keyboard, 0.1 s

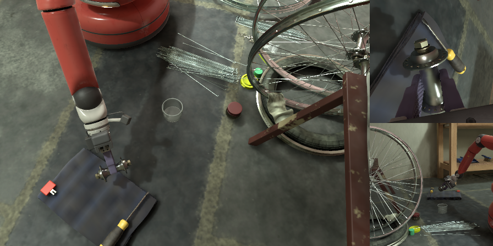R -195 793 254, 27 64 -72, 27 -76 -58, 24. Camera 911, 3 89 46, 100 -3 0

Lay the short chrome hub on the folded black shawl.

> a16 f8 s14 e2 x24
